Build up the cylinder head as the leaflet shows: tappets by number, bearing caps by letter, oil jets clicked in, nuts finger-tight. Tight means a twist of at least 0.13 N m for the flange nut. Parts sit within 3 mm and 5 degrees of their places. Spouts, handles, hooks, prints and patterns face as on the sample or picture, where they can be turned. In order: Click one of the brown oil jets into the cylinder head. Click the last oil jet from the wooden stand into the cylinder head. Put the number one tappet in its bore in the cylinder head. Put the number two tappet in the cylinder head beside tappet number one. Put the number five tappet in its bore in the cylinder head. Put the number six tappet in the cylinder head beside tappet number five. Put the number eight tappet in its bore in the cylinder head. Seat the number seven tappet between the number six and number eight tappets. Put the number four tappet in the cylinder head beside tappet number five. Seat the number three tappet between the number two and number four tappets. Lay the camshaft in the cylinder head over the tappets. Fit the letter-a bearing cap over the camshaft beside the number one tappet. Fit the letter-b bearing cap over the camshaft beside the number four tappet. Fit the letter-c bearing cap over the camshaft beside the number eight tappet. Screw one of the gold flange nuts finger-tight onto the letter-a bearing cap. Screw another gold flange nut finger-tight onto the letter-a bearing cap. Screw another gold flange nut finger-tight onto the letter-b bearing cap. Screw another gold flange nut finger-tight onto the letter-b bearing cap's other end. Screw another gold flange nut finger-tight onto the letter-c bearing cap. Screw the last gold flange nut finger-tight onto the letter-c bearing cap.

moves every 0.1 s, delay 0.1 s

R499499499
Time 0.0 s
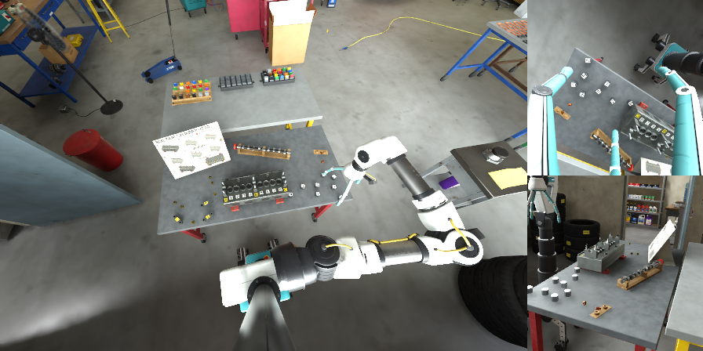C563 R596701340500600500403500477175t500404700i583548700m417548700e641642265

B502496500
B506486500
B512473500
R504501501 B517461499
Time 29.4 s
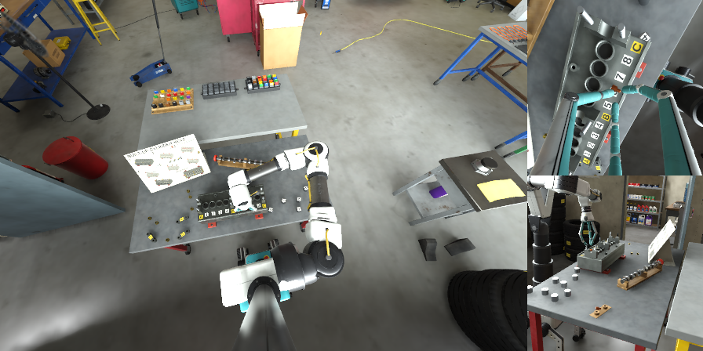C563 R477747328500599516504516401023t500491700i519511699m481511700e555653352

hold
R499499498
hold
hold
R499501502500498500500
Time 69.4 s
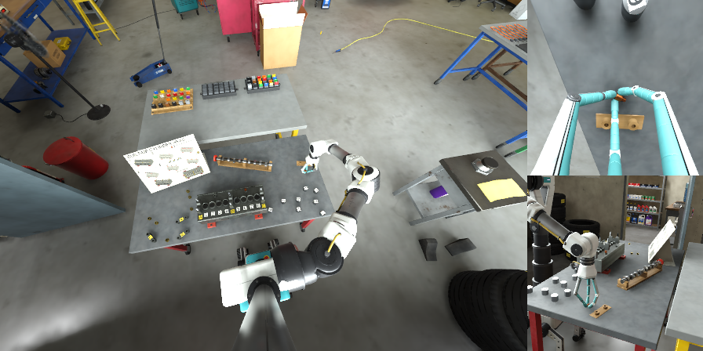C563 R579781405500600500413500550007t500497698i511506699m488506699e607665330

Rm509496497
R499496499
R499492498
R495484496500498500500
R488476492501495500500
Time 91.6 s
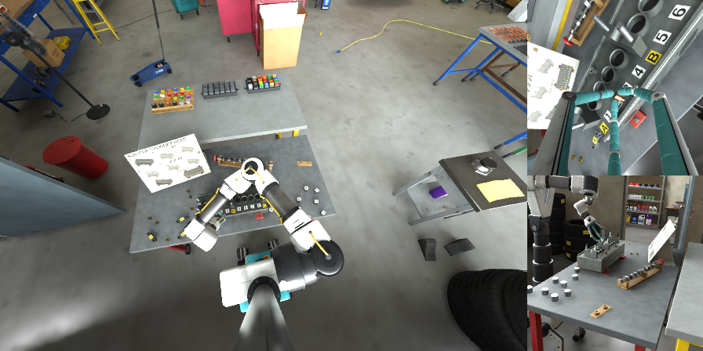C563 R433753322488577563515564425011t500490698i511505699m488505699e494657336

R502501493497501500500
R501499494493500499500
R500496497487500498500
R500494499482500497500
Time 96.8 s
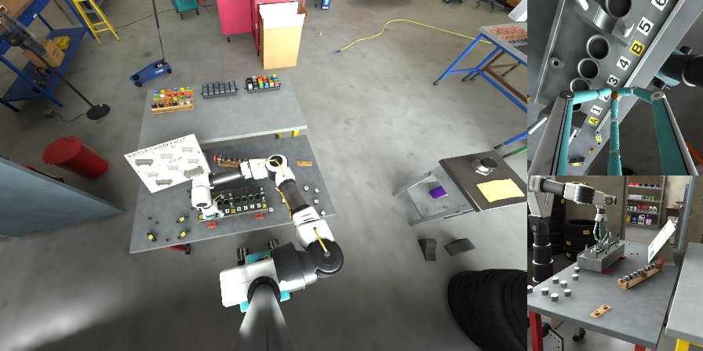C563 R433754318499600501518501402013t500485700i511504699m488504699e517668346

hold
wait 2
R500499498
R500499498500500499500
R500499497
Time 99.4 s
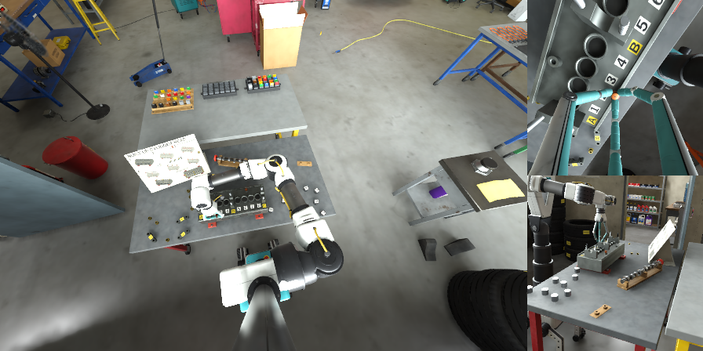C563 R434754317500600501518501402011t500488700i510506699m490506699e516667346

R500490498
R499482499i487491494
R498471503
R497464511
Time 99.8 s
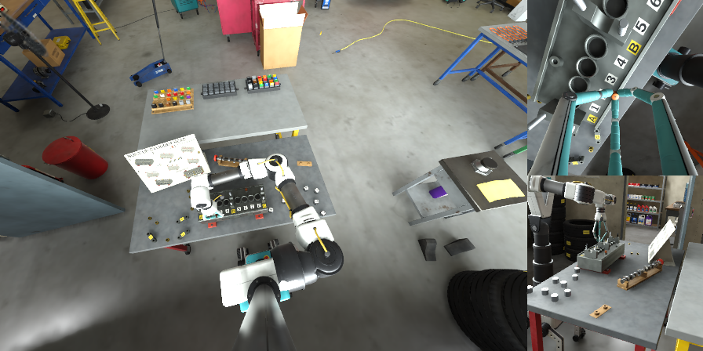C563 R434751317500600500518501402010t500489699i509506699m490506699e517666346

R495461524
R493465537
R490475551
R489488559
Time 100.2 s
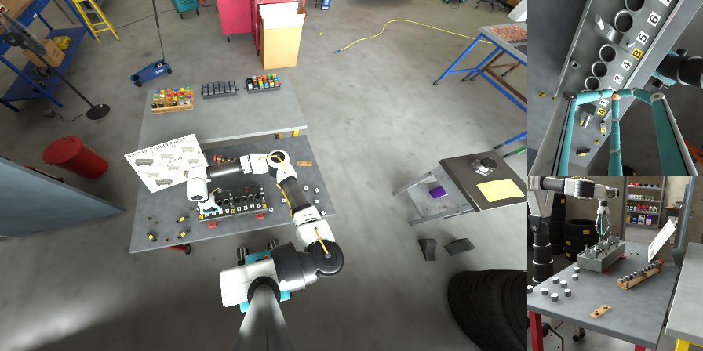C563 R433740323500600501518501402010t500489699i509506699m490506699e518660348

R489503559
R490515551
R492525536
R495528523
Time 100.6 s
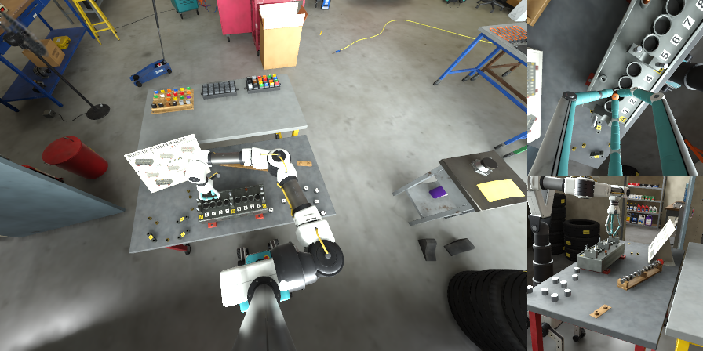C563 R429739342500600500518500402010t500489699i509506699m490506699e518659347

R497525511
R499519504
R499511500
hold
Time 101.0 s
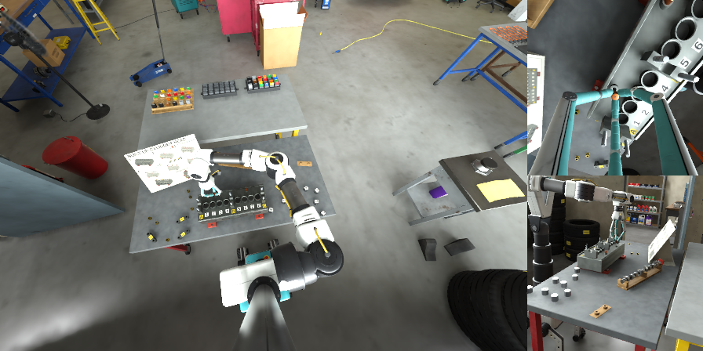C563 R428747348500600500518500402010t500489699i509506699m490506699e517664346

hold
hold
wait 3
R500500499
R500501500
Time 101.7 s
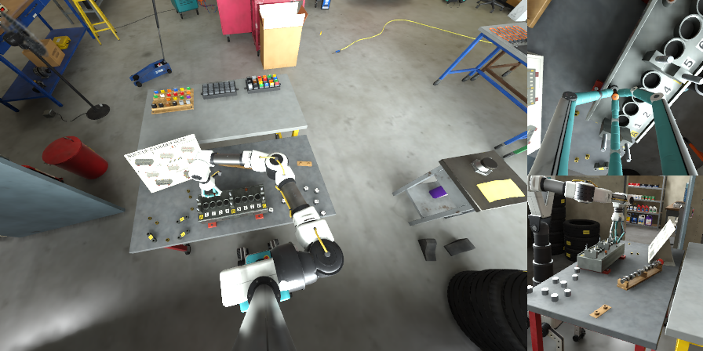C563 R428749348500600500518500402010t500489699i509506699m490506699e516665346

R500503500
R500504500
R499506499t500511497
R499506499
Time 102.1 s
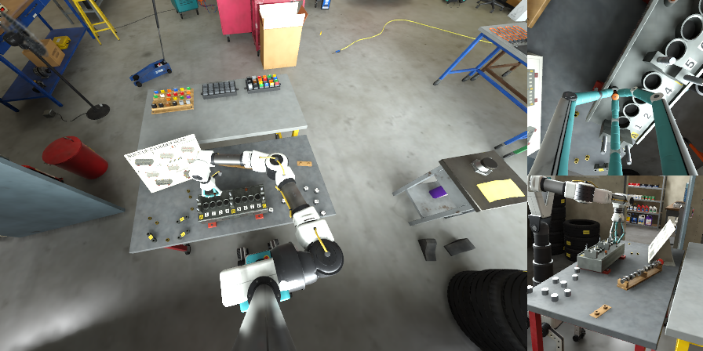C563 R428750349500600500518500402010t500489699i509506699m490506699e517665346

R499506498
R500504499
hold
R500501499
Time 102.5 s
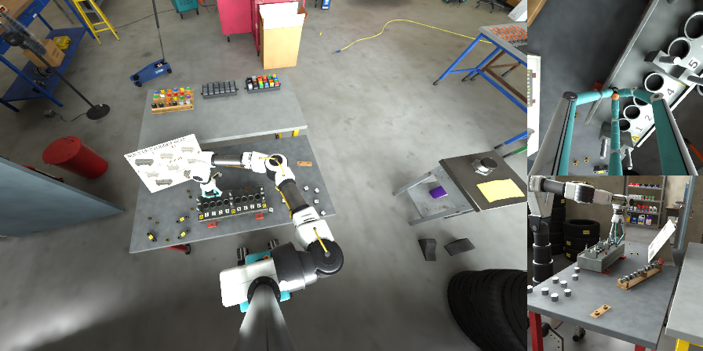C563 R428752349500600500518500402010t500489700i509506699m490506699e516666346

hold
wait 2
Rt500515494i483488491m518489492
Rt500526488i469480482m531482483
Rt500537482i457473472m543475473
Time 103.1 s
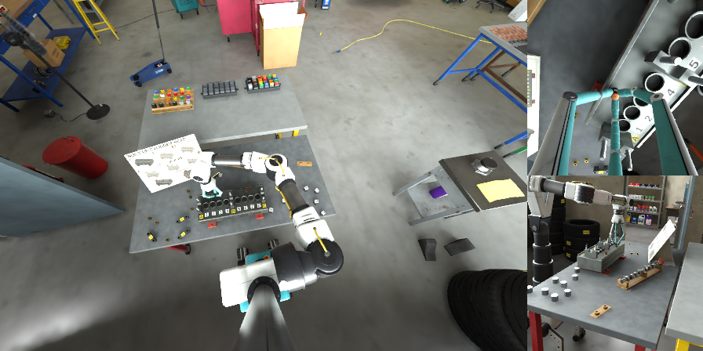C563 R428752349500600500518500402009t500489700i509506699m490506699e517667346

R499500499i457473471m544474472
R499503499
R499507498
R500511498t500535483
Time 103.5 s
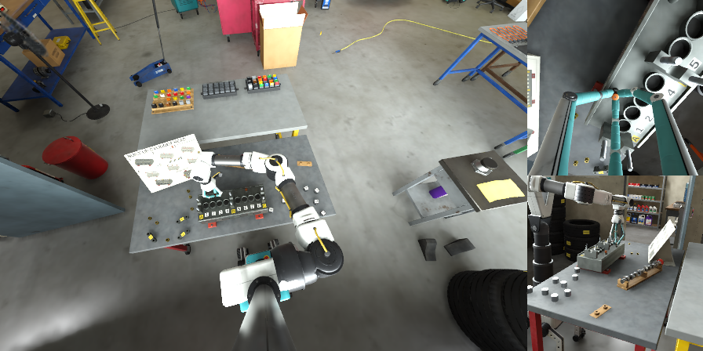C563 R428753349500600500518500402008t500490699i508506699m491506698e516667346

R500513498
R500515499
R500517499
Rt500537481i458474473m542475474
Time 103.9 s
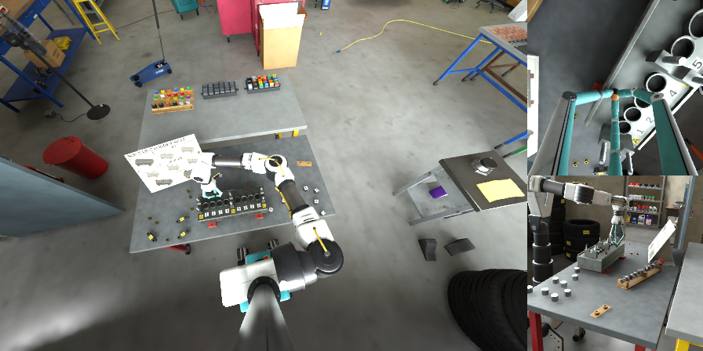C563 R427754350499600501518501402008t500490699i507506698m491505697e516668347

hold
hold
hold
R500514499
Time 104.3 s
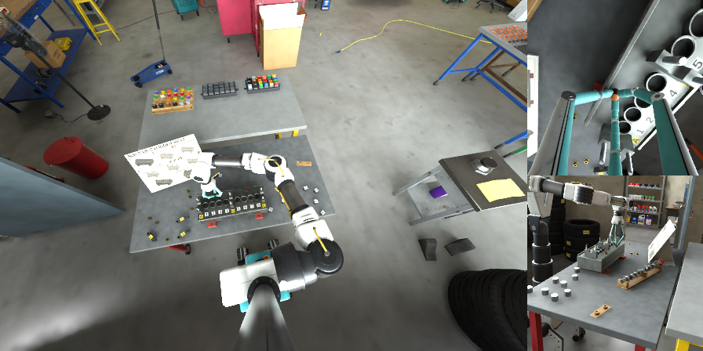C563 R427754350499600500518501402008t500490698i508506697m491505697e514668347

R500511499
R500506499
R500501499
R500498499
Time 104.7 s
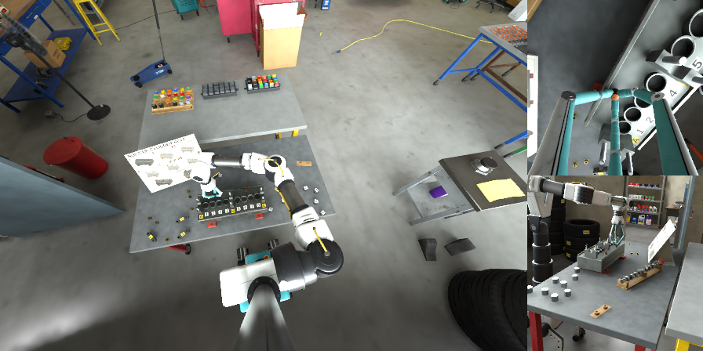C563 R427754350500600500518500402008t500490698i508506697m491505697e514668347

R500496498
hold
hold
Rt500528488i467480482m533481483
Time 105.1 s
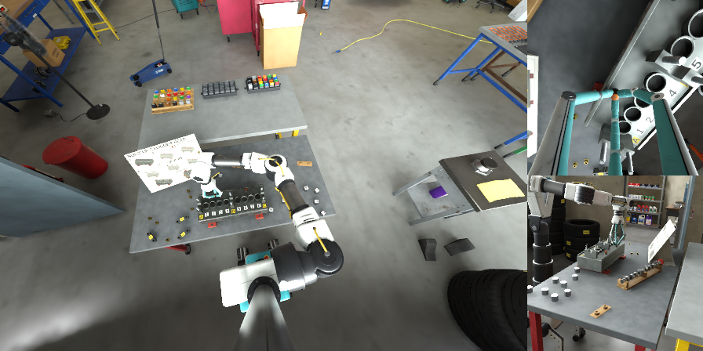C563 R428754349500600500518500402008t500490698i507506697m491506697e516667346

Rt500510497i488493496m512493496
R500495499t500499500i501500500m499500500
R500492499t500499500i501500500m499500500
R500483499t500499499i501501499m499501499
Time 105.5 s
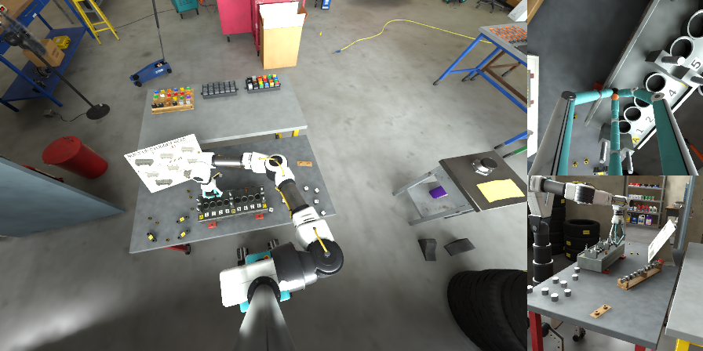C563 R428753349500600500518500402012t500488699i509507698m489507699e517667346

R501472498t500498499i501501499m499501499
R506459498500499500500t500495500i505503500m496502500
R513449497500498500500t500494501i507503501m495503501
R525444496500497500500t500495501i506502501m496502501
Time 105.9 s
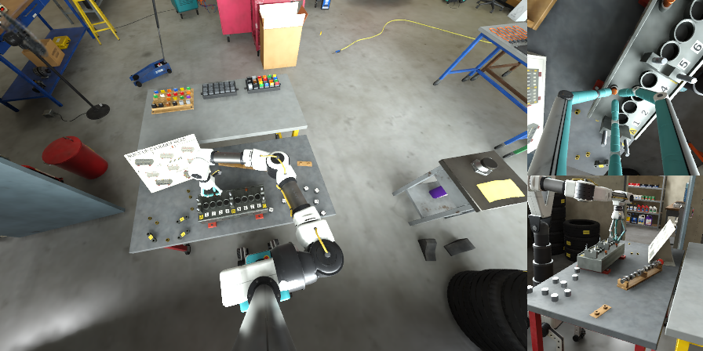C563 R429744349500600501518501402019t500484698i512509698m486508698e518663347

R538445494500496500500t500497501i504501501m497502501
R552454493500495501500t500498501
R564466492499494501500i502501501
R573479491499493501500
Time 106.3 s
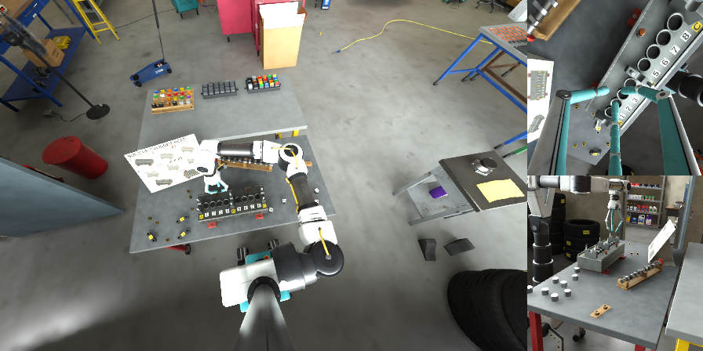C563 R442727347498600501523501403027t500480700i517510699m482510699e530654351

R577488490499492500500e579494503
R579494490500491500500e580496497
R580497489500491500500
R580498489499492501500
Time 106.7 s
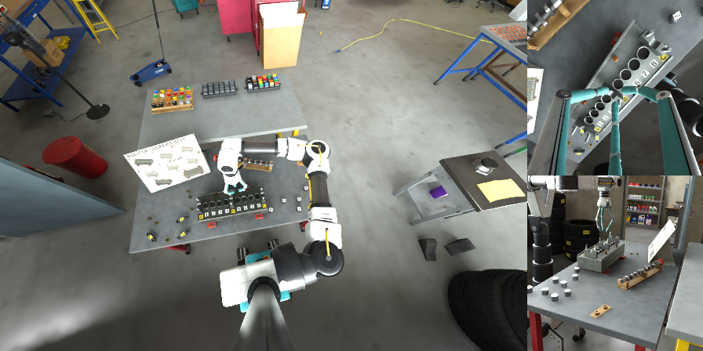C563 R467723345497600501531502405029t500479700i518511700m482510699e555651352

R580501489499492501500
R579503490499492501500
R579506490500492500500
R577512489500492500500
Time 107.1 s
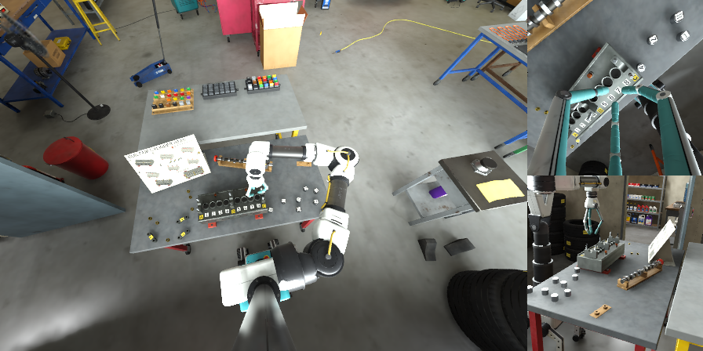C563 R493724342494600500540502408029t500479700i518511700m482510699e582653346

R575519489500492500500
R573527490500492500500
R571533491500493500500
R570538491500493500500
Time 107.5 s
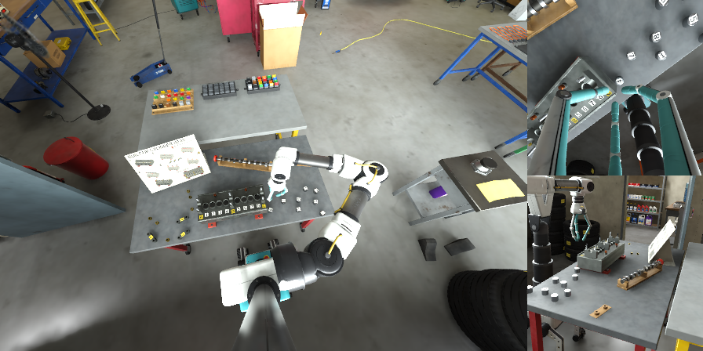C563 R518731339493600500548503413029t500479700i518511700m482510699e607657331

R569540490500493501500
R568541490500493501500
R567541490501493501500
R562540492501494501500
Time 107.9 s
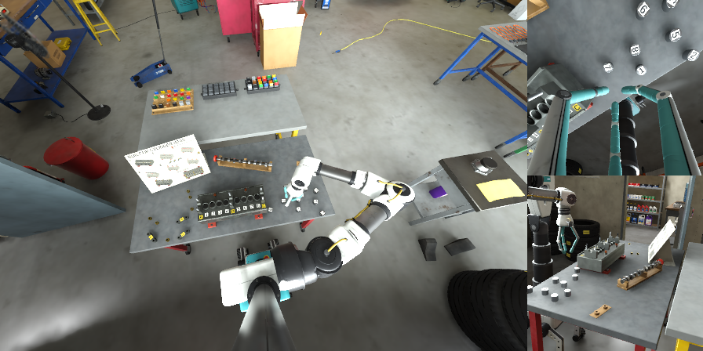C563 R540745336492600499555503417029t500479700i518511700m482510699e626660310

R555539493501494500500
R542538494
R528536495500497500500
R515532497500498500500
